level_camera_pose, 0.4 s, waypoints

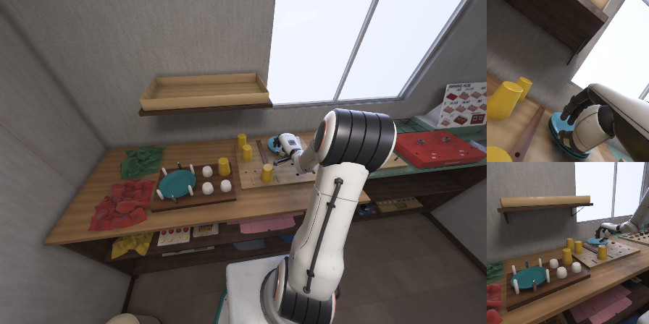R 204 621 738, -11 82 56, -7 -57 82, 22, tips 21 45 177, 34 88 178, 9 88 178, -14 57 94, -30 56 85. Base. Head -8 45. Camera 1590, 0 70 71, 100 0 0
R551655434489582556493443582022t500500500i500500500m500500500r500500500l500500500 B500500500 E500500

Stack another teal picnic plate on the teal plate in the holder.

R567661437497577564497436577022
